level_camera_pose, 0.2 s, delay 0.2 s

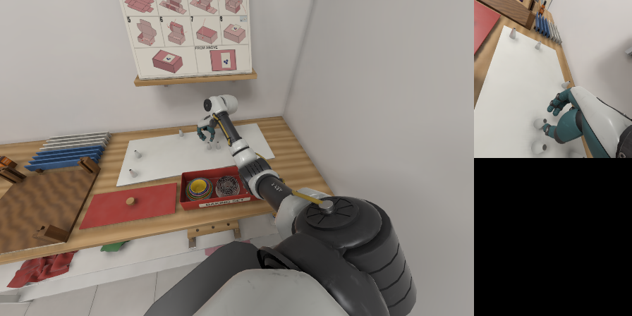R -138 528 597, 0 100 0, -95 0 32, 23, tips 15 28 125, 24 66 125, 6 66 125, -10 40 66, -21 39 59. Base. Camera 608, 1 75 66, 100 -2 0
R465632399500600500405500532023t500500500i500500500m500500500r500500500l500500500 B500500500

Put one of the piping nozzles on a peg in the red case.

R466636399500600500405500532024t500499499
